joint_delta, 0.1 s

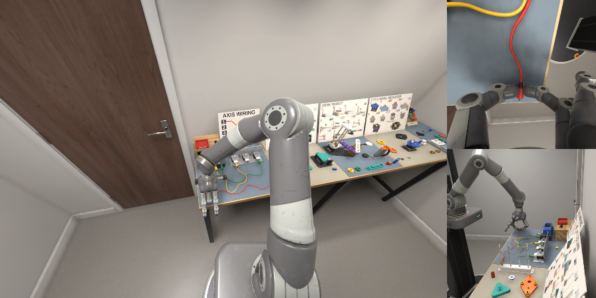R joints 6 42 43 119 -48 44 -142, 434 247 867, -10 5 -99, -98 -20 9, 6, tips 0 -17 157, 30 110 169, 0 12 160, -30 110 168. Torso joints 782. Camera 21 157 1654, 71 0 -71, 1 -100 0

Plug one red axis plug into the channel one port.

R521494522473535554480494t500515491i500494503m500478486r500492505
